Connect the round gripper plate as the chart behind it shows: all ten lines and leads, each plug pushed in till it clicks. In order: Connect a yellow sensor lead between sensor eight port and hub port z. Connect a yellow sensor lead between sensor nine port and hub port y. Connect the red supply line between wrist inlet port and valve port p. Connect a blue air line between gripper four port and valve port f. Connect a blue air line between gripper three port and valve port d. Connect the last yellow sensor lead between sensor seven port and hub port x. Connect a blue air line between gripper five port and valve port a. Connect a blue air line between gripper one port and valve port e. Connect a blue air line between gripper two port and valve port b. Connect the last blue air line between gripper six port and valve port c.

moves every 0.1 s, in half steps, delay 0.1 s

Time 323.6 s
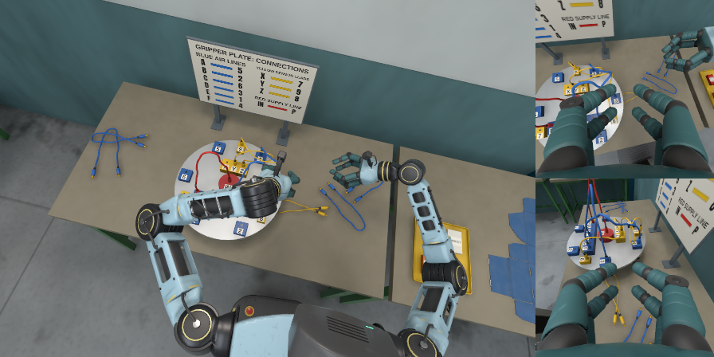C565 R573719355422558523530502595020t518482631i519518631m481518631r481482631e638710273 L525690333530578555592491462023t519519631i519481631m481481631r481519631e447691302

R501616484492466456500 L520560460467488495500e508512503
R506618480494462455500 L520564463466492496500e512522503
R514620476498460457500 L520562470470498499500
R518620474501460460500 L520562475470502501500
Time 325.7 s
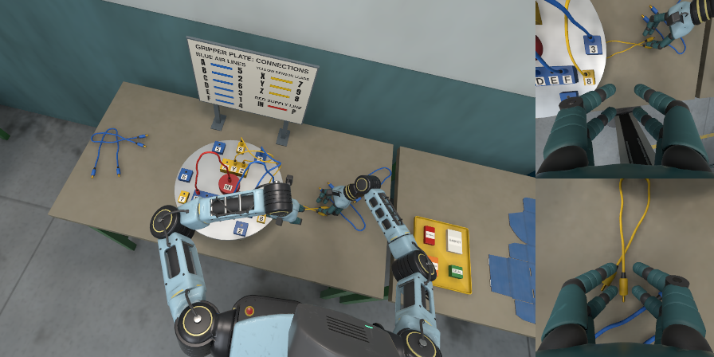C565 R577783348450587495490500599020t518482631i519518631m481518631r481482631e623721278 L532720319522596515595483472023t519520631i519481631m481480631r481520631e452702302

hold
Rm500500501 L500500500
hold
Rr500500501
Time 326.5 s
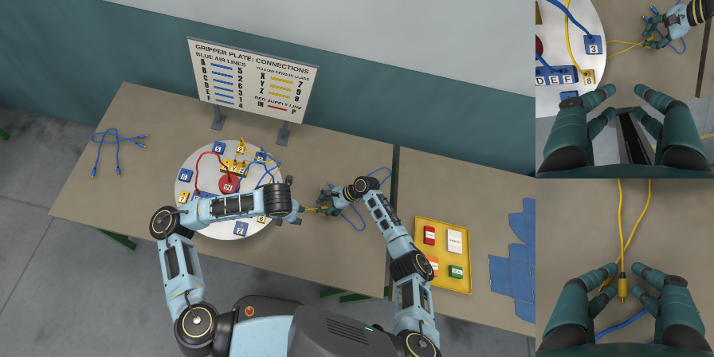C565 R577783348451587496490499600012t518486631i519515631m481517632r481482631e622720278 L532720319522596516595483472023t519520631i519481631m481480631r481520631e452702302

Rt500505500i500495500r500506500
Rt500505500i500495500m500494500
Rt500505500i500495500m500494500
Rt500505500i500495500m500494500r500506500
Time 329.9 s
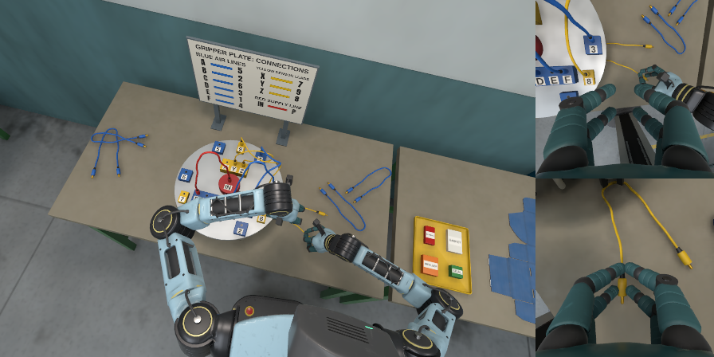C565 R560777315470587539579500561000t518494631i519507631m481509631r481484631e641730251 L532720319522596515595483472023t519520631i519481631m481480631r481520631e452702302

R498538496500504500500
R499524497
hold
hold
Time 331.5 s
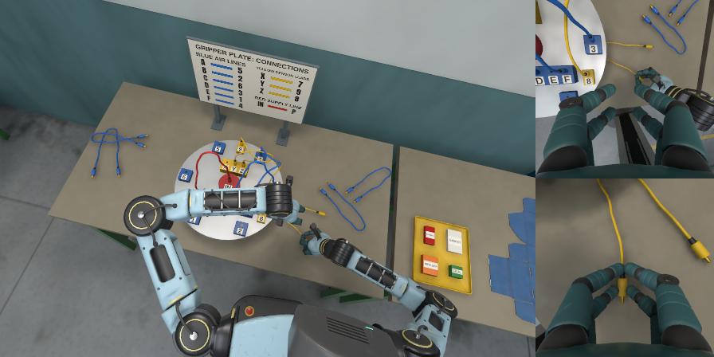C565 R560783315471587540581500559003t518490630i519509630m481510631r481484631e640731250 L532722319521596516595483474023t519520631i519481631m481480631r481520631e445675300

R501500498m500511500r500496500 L515518486501490506500e520476506
R501484498m500510500r500495500 L521524476498492506500e537404491
R502466501498498499500t500499500i500503500m500508500 L520528470497490508500e563326461
R505446506496494495500m500503500r500498500 L517532468493488510500e607276421
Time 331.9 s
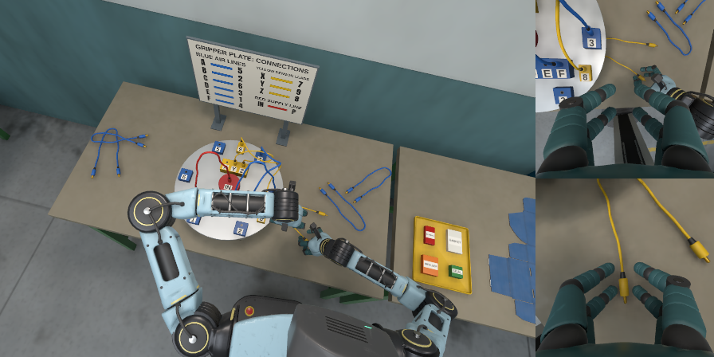C565 R560781315471587540581500559025t518479631i519520631m481521631r481480631e640730251 L536726315517597516597487479023t519520631i519481631m481480631r481520631e451660299

R509438516490488490500m500499500 L497526493500474507500e634288388
R517440536482478483500r500501500 L490520510505468506500e621356403
R521452555476468479500t500501500i500499500 L493520510505470506500e598424438
R522468571474460475500 L502526497502476508500e590462460
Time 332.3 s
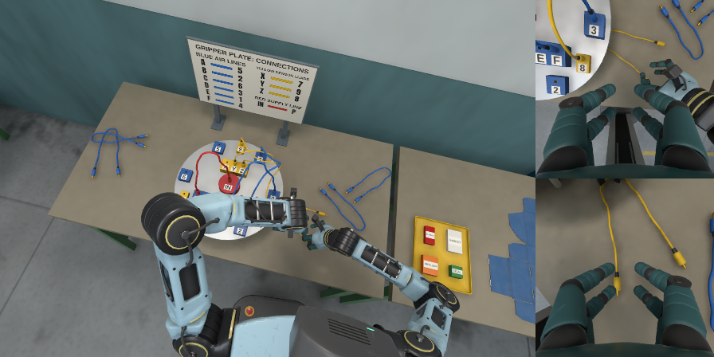C565 R563771320475592529574499568024t518480631i519521631m481520631r481480631e638726260 L536731314509598518599492494023t519520631i519481631m481480631r481520631e472632284

R522482578475456473500 L507528490499480509500e591474463
R524492579479456474500 L509528487500482507500e587482465
R524500575482456473500 L508526484498482506500e578490471
R522510568485458473500 L508524484498484506500e566496477
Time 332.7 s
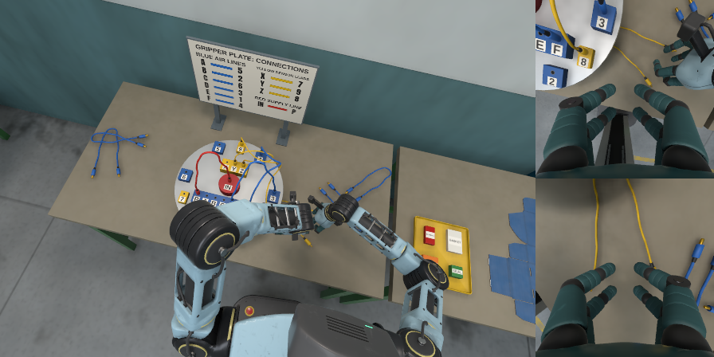C565 R567770334485598509553500585023t518480631i519520631m481520631r481480631e629720274 L537736313502598518600497506023t519520631i519481631m481480631r481520631e487628277

R517518560488462475500 L506522487498486506500e557502483
R512524549491468477500 L504520491499488504500e545506487
R509524537495476482500 L503516492499490502500e536506490
R505518521499486487500 L502508494499494502500
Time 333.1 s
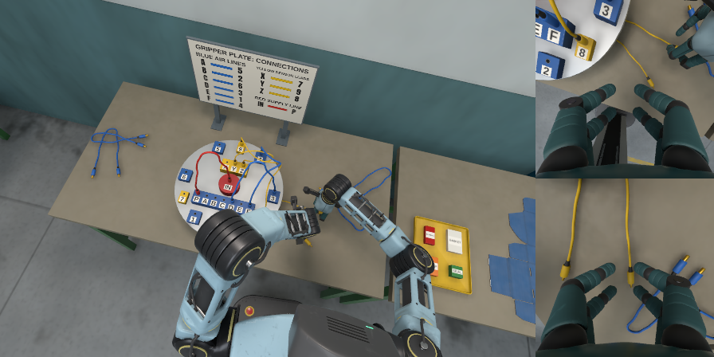C565 R570774343497600499534501594023t518480631i519520631m481520631r481480631e619716283 L538740311498598518599500514023t519520631i519481631m481480631r481520631e496629274

hold
hold
hold
hold
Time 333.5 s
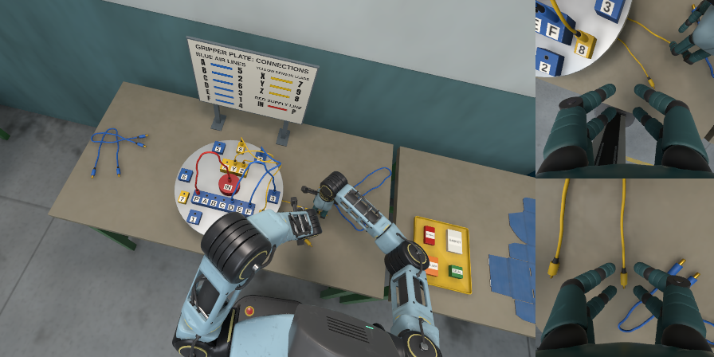C565 R571775344500600500532500595023t518481631i519520631m481520631r481480631e617715284 L538740311497598517599500515023t519520631i519481631m481480631r481520631e497629273

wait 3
L498500496
hold
hold
L498500499
hold
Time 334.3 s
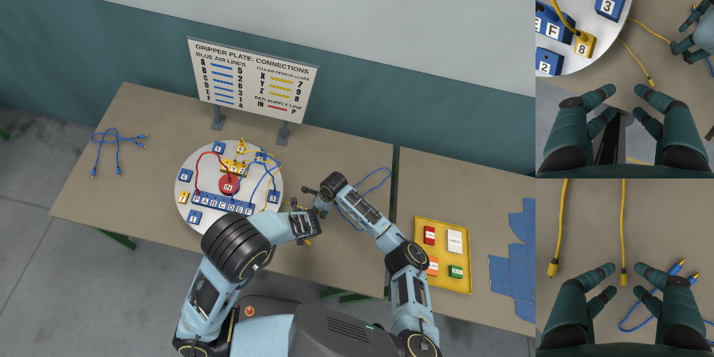C565 R571775344500600500532500595023t518481631i519520631m481520631r481480631e617715283 L538741311497598517599500515023t519520631i519481631m481480631r481520631e497629273

hold
R498512496
R498530496
R498544496
R498552496
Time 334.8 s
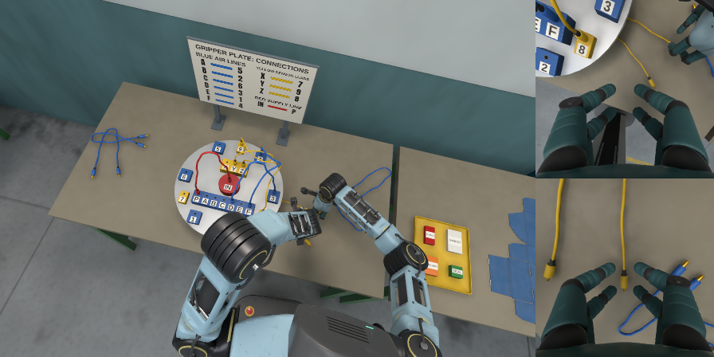C565 R571779344500600500532500595023t518481631i519520631m481520631r481480631e616717283 L538741311497598517599500515023t519520631i519481631m481480631r481520631e497629274

R499548497
R499538497
R498522499
hold
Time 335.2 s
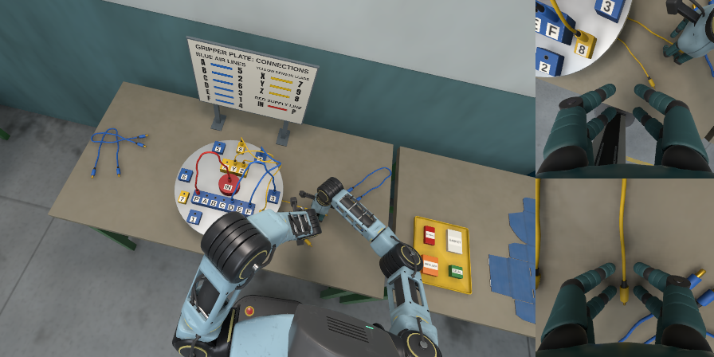C565 R571785344500600500532500595022t518481631i519519631m481520631r481481631e614719282 L538740311497598517599500515023t519520631i519481631m481480631r481520631e497629274

R498512499
hold
hold
Rt501501500i500498500m500498500r500501500
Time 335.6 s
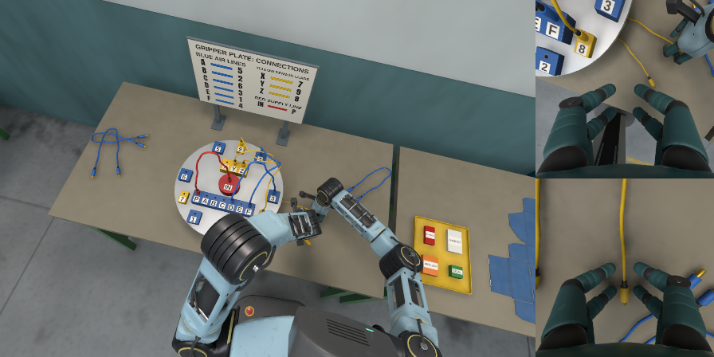C565 R571785344500600500532500595022t518481631i519519631m481520631r481481631e614719282 L538741311497598517599500515023t519520631i519481631m481480631r481520631e498629274

Rt500504500i500496500m500496500r500504500
hold
Rt500504500i500496500m500496500
R499512497t500504500i500496500m500496500r500504500
Rt500504500i500496500m500496500
Rt500504500i500496500r500504500
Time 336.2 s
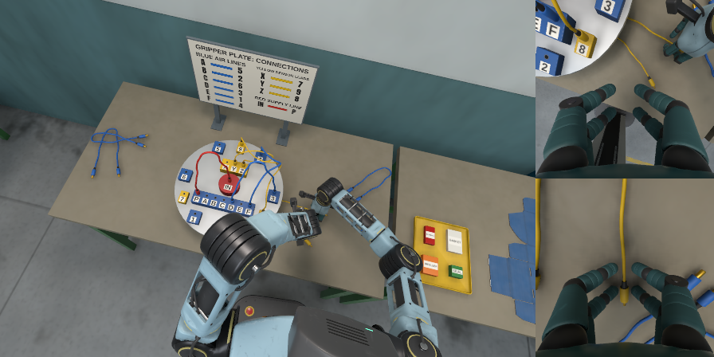C565 R570785344500600500532500595015t518485631i519516631m481516631r481484631e614719282 L538741311497598517599500515023t519520631i519481631m481480631r481520631e497629274

Rt500504500i500496500m500496500
Rt500504501i500496501r500504501
Rt500504501m500496501
Rt500504500i500502500m500501500r500499500
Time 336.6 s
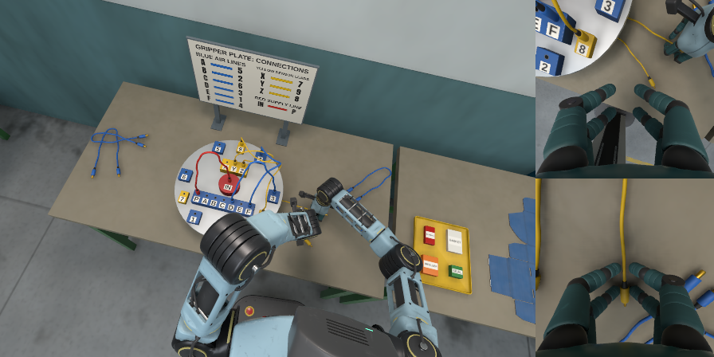C565 R570785344500600500532500595007t518489631i519512631m481514631r481486631e614719282 L538740311497598517599500515023t519520631i519481631m481480631r481520631e497629274

Rt500505500
Rt500505500
hold
Rt500504500
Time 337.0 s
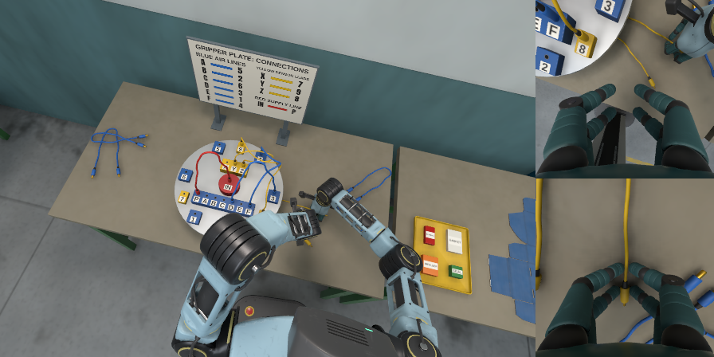C565 R570785344500600500531500595004t518494631i519514631m481514631r481486630e614719282 L538740311497598517599500515023t519520631i519481631m481480631r481520631e497629274

Rt500504500
Rt500504500
Rt500504501m500501501
Rt500506497i500490497m500491497r500509497
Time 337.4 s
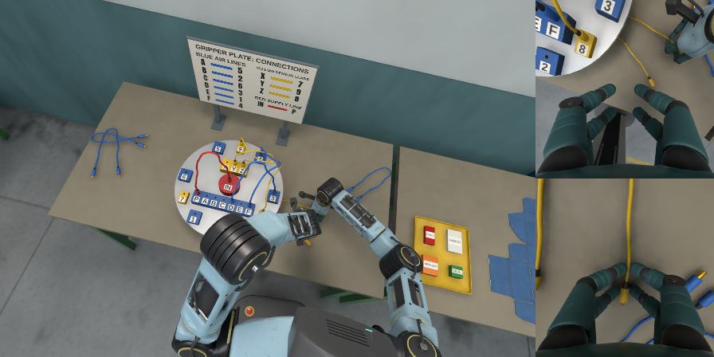C565 R570785344499600500531500595002t518496631i519515631m481514630r481485630e614719282 L538740311497598517599500515023t519520631i519481631m481480631r481520631e497629274

Rt500513492i500477489m500478490r500522490
Rt500521486i500466480m500467481r500532481
Ri500467480m500469481r500531481
hold
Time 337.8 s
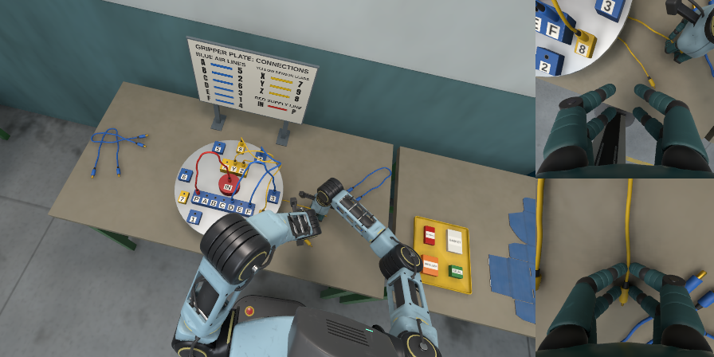C565 R570785344499600500531500595000t518496630i519513630m481511630r481488630e614719282 L538741311497598517599500515023t519520631i519481631m481480631r481520631e497629274

Rr500530482
hold
hold
R503510499 L503500502501518498500
R503508499 L507498507502538497500
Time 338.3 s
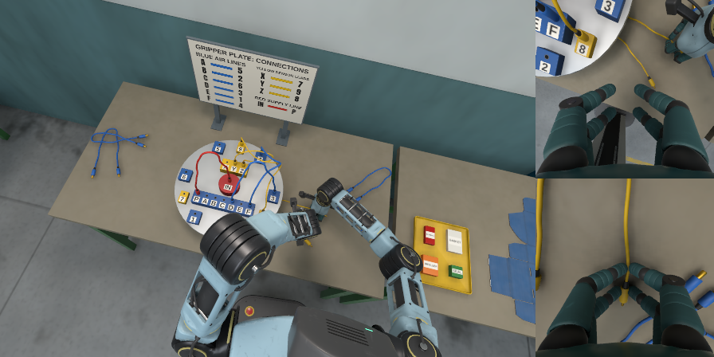C565 R570785344499600500531500595000t518497630i519513630m481511630r481488630e614719282 L538740311497598517599500515023t519520631i519481631m481480631r481520631e497629274

R503506499 L510498510505560496500
R503504499 L514498512506572495500
R503502499500502500500 L515498510504580493500
R501498498 L514496507504582491500
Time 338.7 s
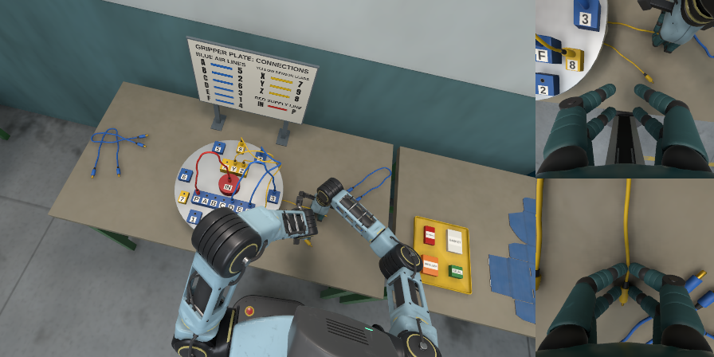C565 R570785344500600500532500595000t518497630i519513630m481511630r481489630e614719282 L540740313506598519598498479023t519520631i519481631m481480631r481520631e490630279

R501496498 L513496506504584491500
R499494497 L512498503503584492500e428536553
R499492497499500502500 L512498503501582491500e428548555
R499490497 L512498503500582493500
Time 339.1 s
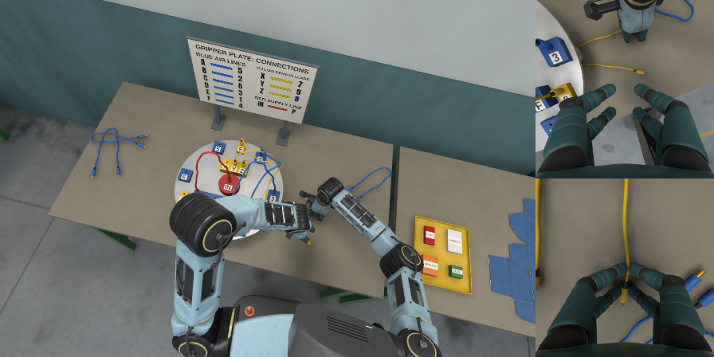C565 R570785344499600500532500595000t518496630i519513630m481511630r481489630e615719282 L543740314520597514574494433023t519520631i519481631m481480631r481520631e478635288

R501490498 L511498502498582492500
R501492498497500501500 L511500502497584493500
R501492498 L509500501497584493500
R499492497i500468481 L509502501497584493500e469572542
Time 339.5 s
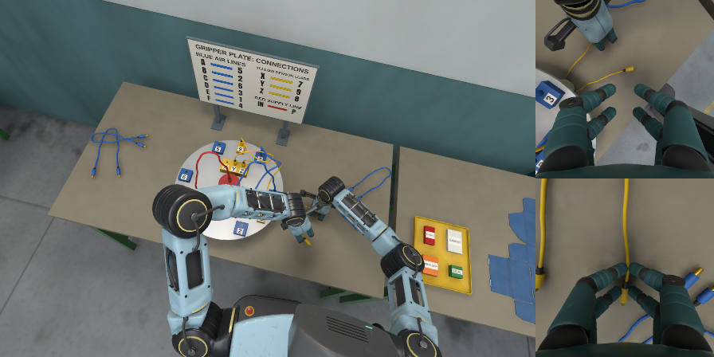C565 R571784344498600499532502595000t518496630i519513630m481511630r481489630e615719282 L546739314527596500532491406023t519520631i519481631m481480631r481520631e467648297

R499490497499502502500 L507502500496582495500e484566535
R501490498498502503500 L507502497496582495500
R501492498 L507502497495584497500
R501492498498500503500 L506502499495584497500e522550525
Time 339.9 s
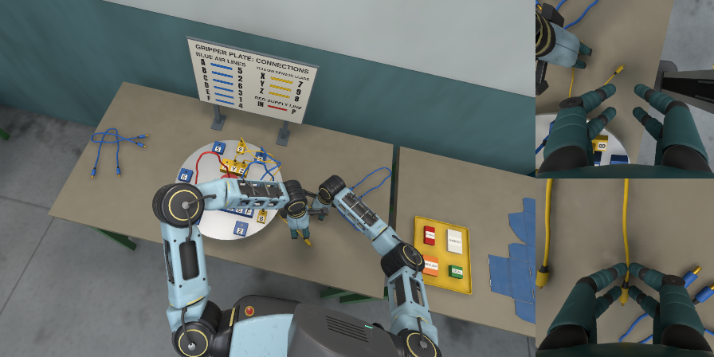C565 R570782344497600498533503594000t518496630i519512630m481511630r481489630e616718282 L547740314526595484482489402023t519520631i519481631m481480631r481520631e465659303

R501492498498500503500 L506504499496584499500
R501490498498500503500 L507504497496584499500
R501490498498502503500 L505504496497584501500
R499492497497502505500 L504504498497584501500e550528512
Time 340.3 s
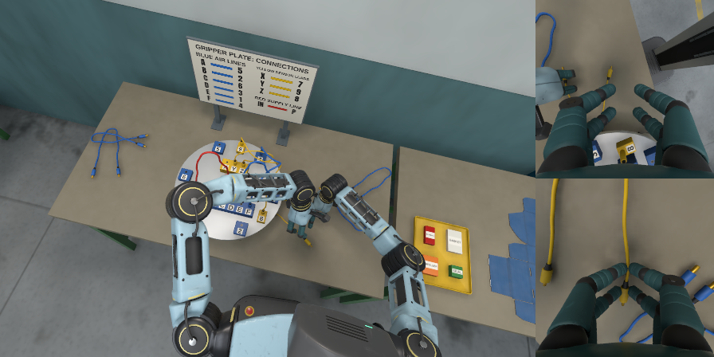C565 R571781344495600496533505594000t518496630i519512630m481511630r481489630e616718282 L548740314515594470436486424023t519520631i519481631m481480631r481520631e471666306

R499492497 L502506497499584502500
R501492498495500504500 L502506497499584502500
R501490498495500504500 L501508498500584500500e552516502
R501490498496502507500 L501508498502584501500
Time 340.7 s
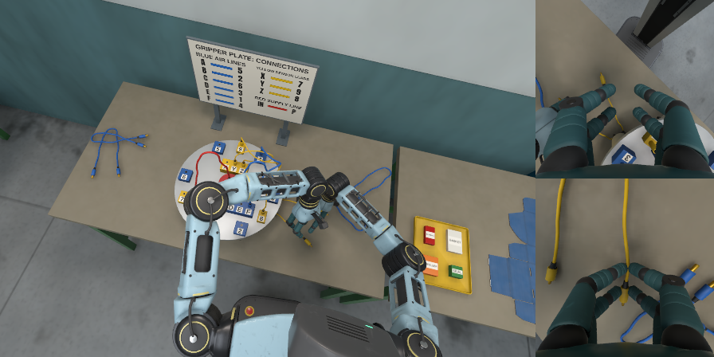C565 R571780344493600494533508594000t518496630i519512630m481511630r481489630e616717283 L548741314497594466407485466023t519520631i519481631m481480631r481520631e480670307

R499490497496502507500 L499510497503584499500
R502492497496502507500 L499510497503584499500
R501492498494502505500 L500512500503584499500e537506496
R501492498493502507500 L500512500506584499500e532500495
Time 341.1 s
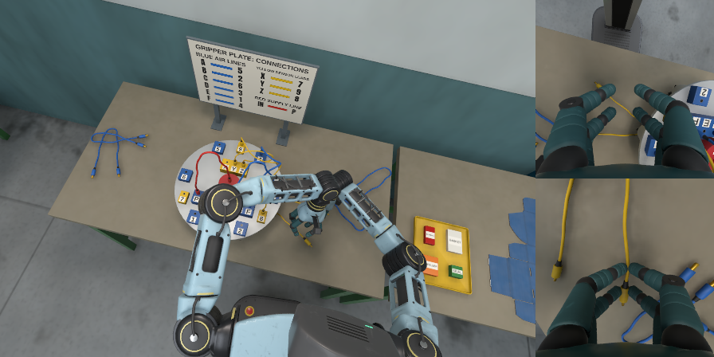C565 R571778344489599491534512593000t518496631i519512630m481511630r481489630e616717283 L547743314482594473402485516023t519520631i519481631m481480631r481520631e487672307

R501490498494504508500 L500514500507584497500e522498496
R502490497494504508500 L500516500506584495500e514500497
R502490497493504510500 L502518501506584492500e506500499
R501490498490504510500 L503518499504584491500e500500500
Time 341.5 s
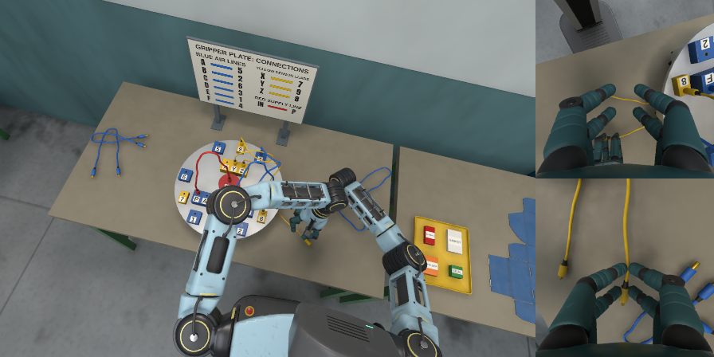C565 R571777344484598488535517592000t518496631i519512630m481511630r481489630e616717283 L547746315473596488422486562023t519520631i519481631m481480631r481520631e490671306

R501490498490504510500 L504520501502584489500e492502502
R501490498489506512500 L504524501502584487500e488506504
R501490498491506513500 L507528500498582484500e484514506
R503490499491506513500 L507528500496582485500e481516506
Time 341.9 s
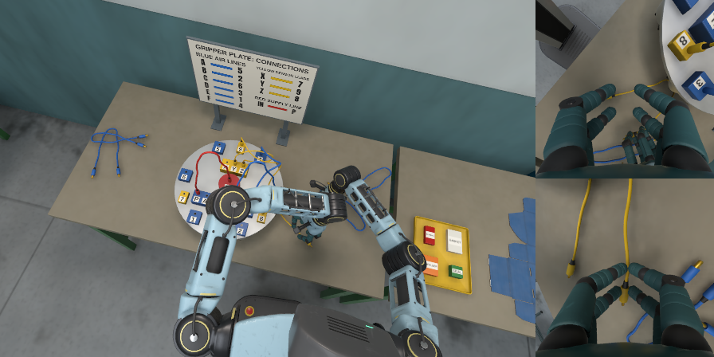C565 R572775344476595482536526590000t518496630i519512630m481511630r481489630e616716283 L549750316477597502462489592023t519520631i519481631m481480631r481520631e489672307

R504492498491506513500 L509530501496582485500e481518506
R504490498490506515500 L511532502495584487500
R504492498488506514500 L512536503492584487500
R501490498489506512500 L515540506491584489500
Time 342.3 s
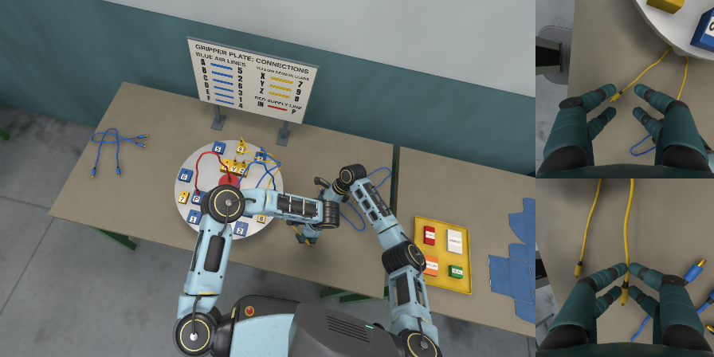C565 R572774344467592478537534586000t518496630i519512630m481511630r481489630e615716284 L551756316488599507511494599023t519520631i519481631m481480631r481520631e485675308

R501490498489506512500 L517546504489582488500
R502490497491506513500 L519552504488580489500e501538503
R504492498492506512500 L518560502488572492500
R504494498493506510500 L516564501492560494500
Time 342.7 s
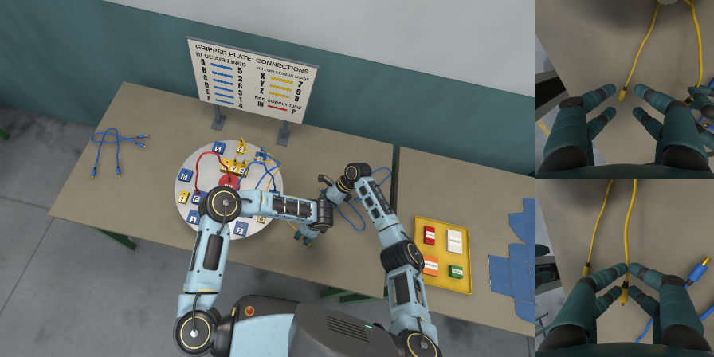C565 R572772344459587473537543583000t518497630i519512630m481511630r481489630e614716284 L554764317497600503557499582023t519520631i519481631m481480631r481520631e485683309

R501494498496504507500 L510556500495540497500
R499496497 L506542499498522496500
L499524497
hold
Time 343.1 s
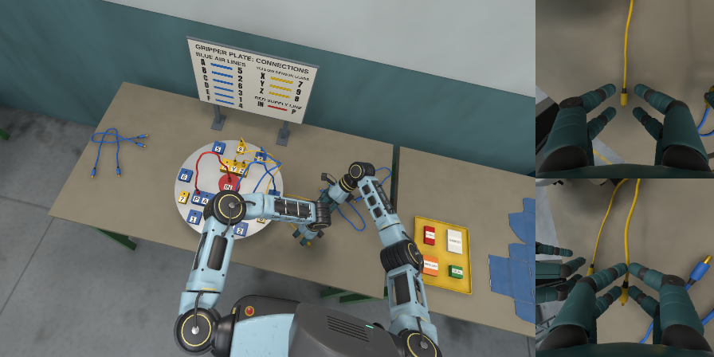C565 R573771344455585472537546581000t518497630i519512630m481511630r481489630e614716285 L556774318500600500575500566023t519520631i519481631m481480631r481520631e487688309

hold
hold
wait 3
L499502497
L499518497
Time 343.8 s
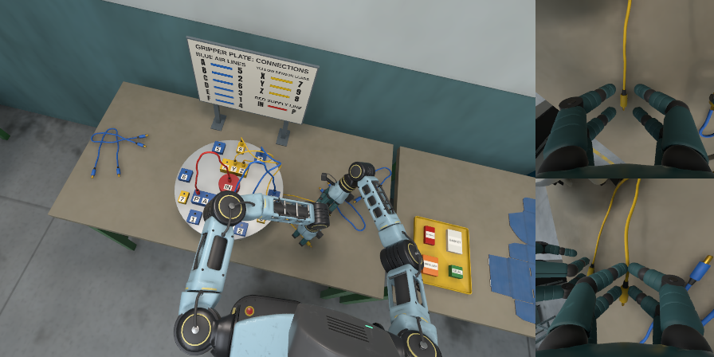C565 R573771344455585472537546581000t518497630i519512630m481511630r481489630e614716285 L556775318500600500575500566023t519520631i519481631m481480631r481520631e487689309

L498536496500502500500
L498548496
L498554496500502500500
L498546496
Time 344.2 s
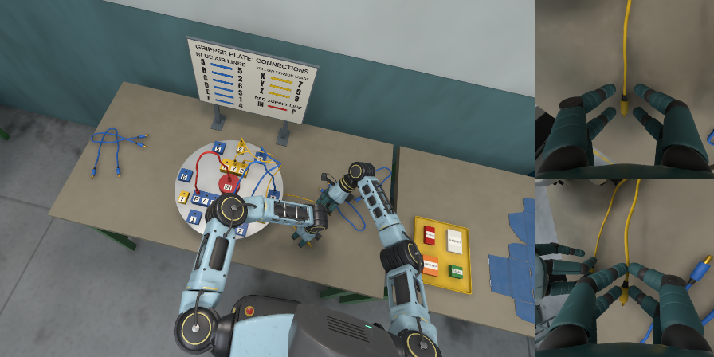C565 R573771344455585472537546581000t518497630i519512630m481511630r481489630e614716285 L556782317500600500576500565023t519520631i519481631m481480631r481520631e488693308

L498536496
L499520497
hold
hold
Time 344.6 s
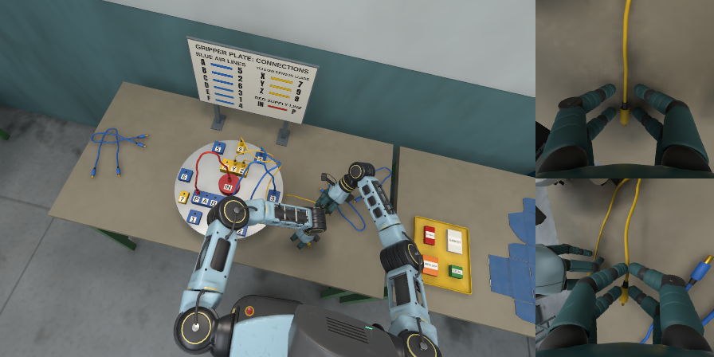C565 R573771343455585472537546581000t518497630i519512630m481511630r481489630e614716285 L556785317500600500576500565023t519520631i519481631m481480631r481520631e489695308

Lm500500501
Lt500498500i500503500m500503500r500497500
Lt500495499i500508498m500508498r500492498
Lt500490497i500515495m500515495r500485495
Lt500483494i500526489m500525489r500475489
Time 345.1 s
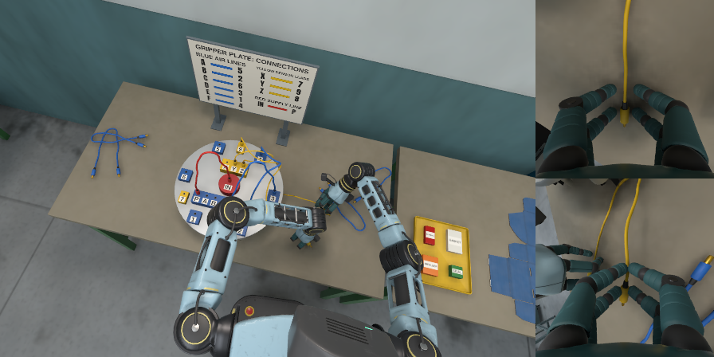C565 R573771344455585472537546581000t518497630i519512630m481511630r481489630e614716285 L556786317500600500576500565014t519516630i519486629m481486629r481514629e489696308

Lt500480491i500528484m500528484r500472484
Lt500484493i500522487m500528485r500472485
Li500522487
hold
hold
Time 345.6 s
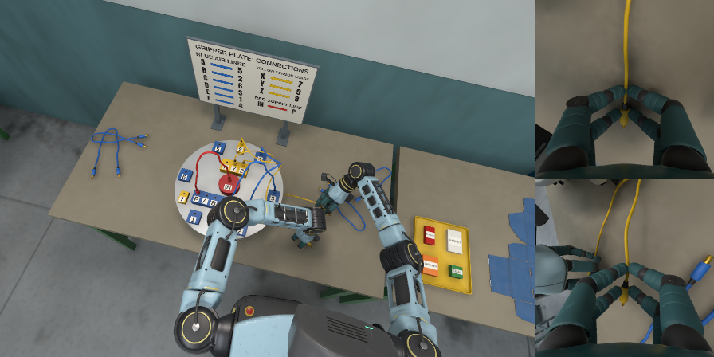C565 R573771344455585472537546581000t518497630i519512630m481511630r481489630e614716285 L556786317501600500576500565000t519510628i519493627m481488628r481512628e489696308

Lt500484492i500523486r500472484
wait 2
R499492497 L497496498e507492500
R499486497 L497482498
R499470497 L497454498m500528484
R499456497 L498424496500496500500
R503434495505502496500 L496394492500482500500
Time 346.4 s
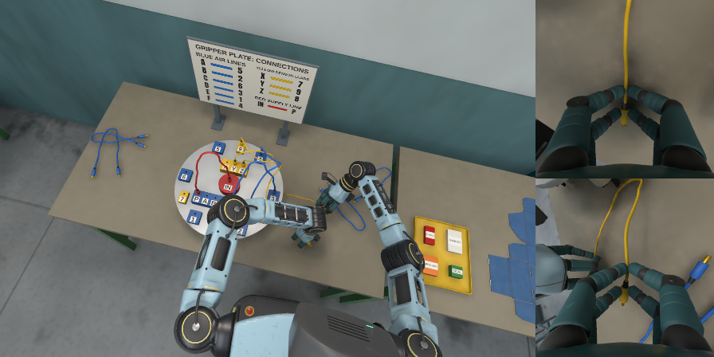C565 R573768344455585472537546581000t518497630i519512630m481511630r481489630e615715284 L556782317500600500576500565000t519510628i519493627m481489629r481512629e487691308

R508418491513502492500 L495378487497464501500
R516410487519502486500e559478484 L491376482496444499500r500471483e470432501
R518410484524502482500 L490380476494428498500e470432499
R518416484523504484500 L491390474496418499500e472438495
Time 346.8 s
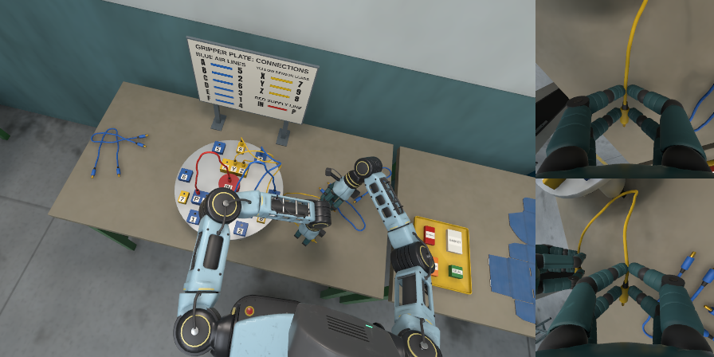C565 R575755343460590480541537584000t518497630i519512630m481511630r481489630e625711282 L555761315501600499558500581000t519510628i519493627m481489629r481512629e482679309

R516420484522504486500 L491400474494414501500e478444493
R513426485518504488500 L491408474496412502500
R513430485516504491500 L494414474497410505500
R510434485513506495500 L492420476496410507500
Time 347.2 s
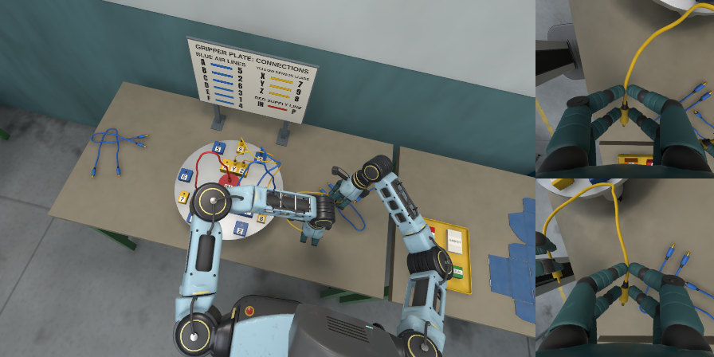C565 R578741341468595494546521586000t518497630i519512630m481511630r481489630e632708279 L554744311502600498510502599000t519510628i519493627m481489629r481511629e478670307

R509436487511506495500 L497426476496408507500e502452487
R506438487509504497500 L497430479493408507500e505454486
R506440487508504498500 L499430480493408507500e506456485
R505444486510504500500 L500434483491410506500i500523486e503462485
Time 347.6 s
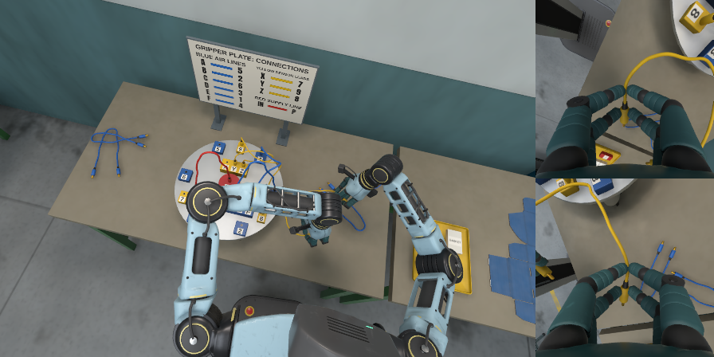C565 R580730339471596502549514586000t518497630i519512630m481511630r481489630e635704278 L553731307500600496456504590000t519510628i519493627m481489629r481511629e478661305

R505444486509506501500 L498436484491410506500
R503444485507506500500 L496436488488410507500
R500446486506506502500e511476498 L491436492488410507500
R497446483505508503500e515468496 L482436498484412506500
